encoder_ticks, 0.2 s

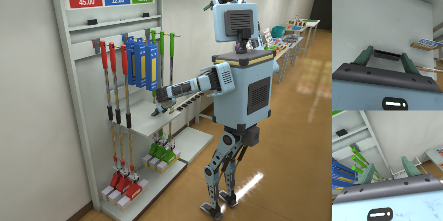R joints 143 29 -72 76 77 -95 -138, 486 -188 804, 87 6 -49, 6 -100 -1, 76. L joints 72 40 -104 88 15 -57 -78, 556 285 20, 68 19 -71, 28 -96 1, 80. Torso joints 516. Base. Camera -865 1325 961, 69 -56 -46, -63 -78 0
3677,2380,1231,2909,2925,969,482,76,2864,2509,864,3052,2220,1403,1162,80,516,0,0,2048

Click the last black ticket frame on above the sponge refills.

3677,2380,1231,2909,2925,969,482,76,2865,2509,864,3054,2221,1402,1161,80,516,0,0,2048
